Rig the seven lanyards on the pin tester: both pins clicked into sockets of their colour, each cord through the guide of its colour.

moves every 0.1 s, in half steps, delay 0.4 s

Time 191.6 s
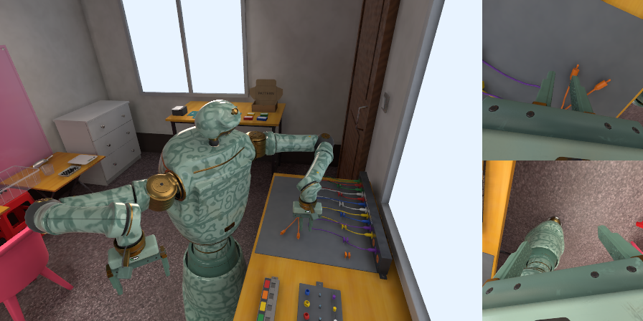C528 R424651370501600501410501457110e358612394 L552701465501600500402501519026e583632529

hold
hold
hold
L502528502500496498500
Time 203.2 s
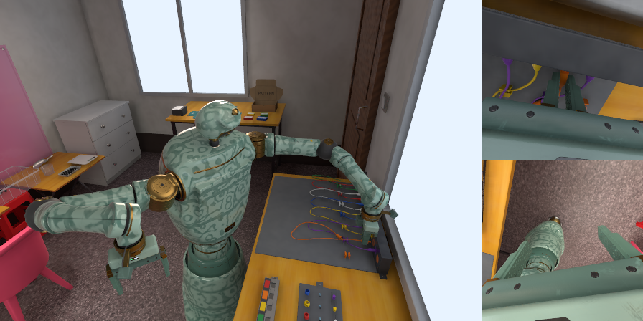C528 R425651370501600501410501457110e358611394 L610705448501600499475500403012e582631514

L510502497500498500500
L512502498
L514500498
L517498494500500498500
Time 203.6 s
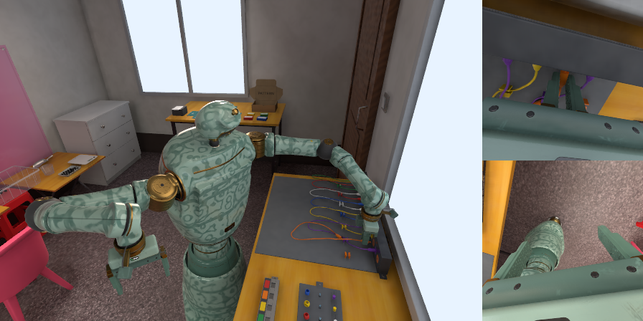C528 R425651370501600501410501457110e358611394 L610705448501600499475500403012e582631514

L521498493501500496500
L527500492499500494500
L527500494497500494500
L525500493
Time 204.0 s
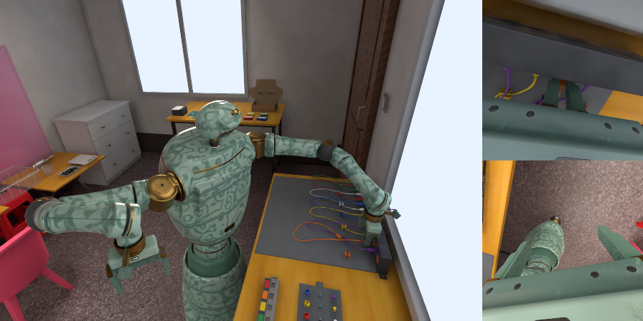C528 R425651370501600501410501457110e358611394 L612706448500600500476500403012e582632512

hold
hold
L506500499499500496500
L498500502500498498500
